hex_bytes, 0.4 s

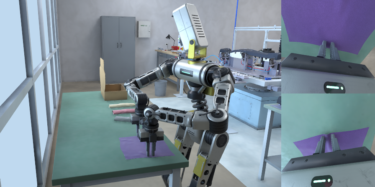R 9 567 1291, 0 100 -1, 98 0 21, 20. L 56 567 1073, 0 100 0, 98 0 21, 14. Base. Camera 580, 0 25 97, 100 -2 0

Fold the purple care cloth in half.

80A7FD7F9800800800EC27FF7FC8068057FB801EFF800800800
